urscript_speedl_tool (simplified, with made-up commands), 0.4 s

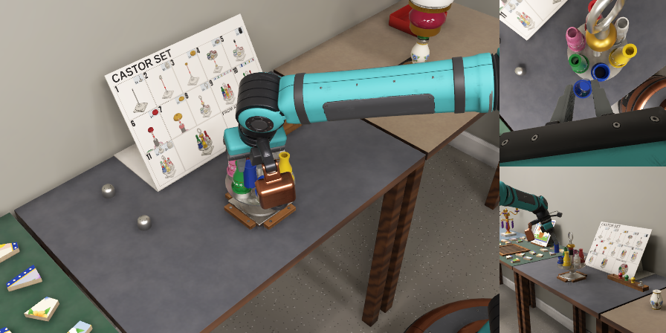R -15 806 926, -11 93 36, 96 1 27, 28. Camera 1009, -1 66 75, 100 2 0

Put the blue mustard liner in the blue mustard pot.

speedl(in_tool([0.019, 0.052, 0.014, 0.00, 0.00, 0.00]), a=5)
rq_move(202)
